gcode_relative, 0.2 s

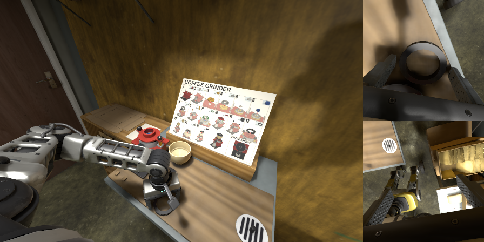R 301 -278 541, 0 0 -100, 0 -100 0, 110. L 305 230 35, 0 0 -100, -74 67 0, 92. Base. Camera 117 45 549, 72 43 -54, 51 -86 0

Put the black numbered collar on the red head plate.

T2 G91 G1 X-0.3 Y-0.2 Z-7.0
